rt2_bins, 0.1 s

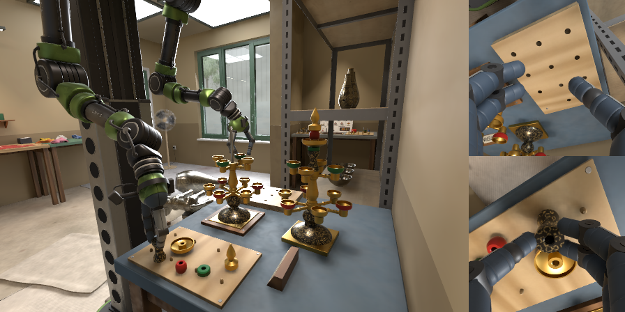R 355 -255 58, 0 0 -100, -90 43 0, 18, tips 0 -18 145, 12 18 146, -12 17 146. L 305 240 168, 18 -10 -98, 51 86 0, 40, tips 0 29 145, 12 -28 147, -12 -28 146. Base. Camera 748 -556 333, -51 84 -19, 86 51 -3

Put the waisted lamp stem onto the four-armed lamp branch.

0 128 128 130 128 128 128 248 128 128 128 128 128 128 128 128 128 128 128 128 128 128 128 173 128 128 128 128 128 128 128 128 128 128 128 128
